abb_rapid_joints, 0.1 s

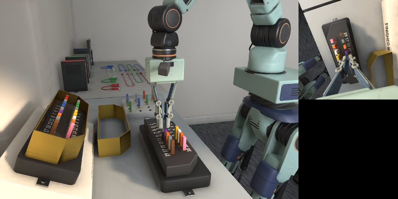R joints -24 36 -2 98 2 46 -68, 504 202 122, 0 0 -100, 100 -1 0, 7. Torso joints 426. Base. Camera 675 810 394, -20 -93 -31, -98 21 -1
MoveAbsJ [-24.5,36.1,-2.0,98.2,1.8,45.6,-67.6], vmax, fine, tool0;
g_MoveTo 6.7;
Set_torso [426.0];
Set_base [0.0,0.0,0.0];

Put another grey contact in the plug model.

MoveAbsJ [-24.3,37.6,-1.8,98.7,1.8,43.4,-67.6], vmax, fine, tool0;
g_MoveTo 0.0;
Set_base [-0.1,0.0,0.0];
